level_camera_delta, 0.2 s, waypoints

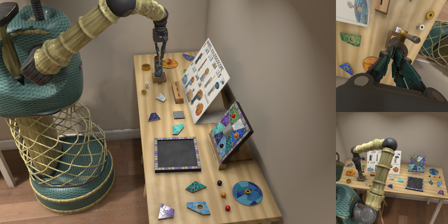R -46 862 1621, -1 100 1, -99 -1 -12, 11. Camera 1808, 0 62 78, 100 0 0

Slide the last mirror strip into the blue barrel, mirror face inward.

R495484504496484499512
